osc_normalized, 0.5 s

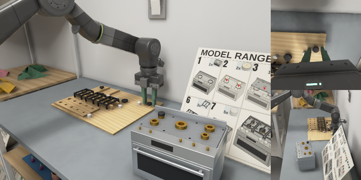R 725 -278 27, 0 0 -100, -5 -100 0, 33. Base. Camera 5 -650 393, 80 49 -36, 51 -86 -4

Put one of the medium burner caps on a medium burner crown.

[-0.005, 0.000, -0.006, 0.000, 0.000, 0.000, 0.72, 0.000, 0.000, 0.000]
